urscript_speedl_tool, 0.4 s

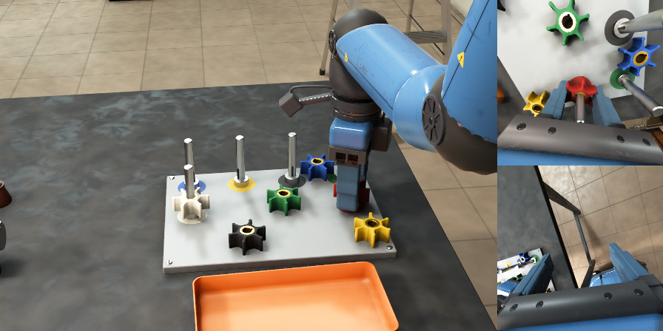R 355 400 902, -18 94 29, 98 20 -5, 94. L 130 536 813, 0 100 0, 34 0 94, 44. Camera 571, -1 52 86, 100 3 0

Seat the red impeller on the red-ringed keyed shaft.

speedl(in_tool([0.000, 0.000, 0.000, 0.00, 0.00, 0.00]), a=5) # right
rq_move(0) # right
speedl(in_tool([0.000, 0.000, 0.000, 0.00, 0.00, 0.00]), a=5) # left
rq_move(96) # left
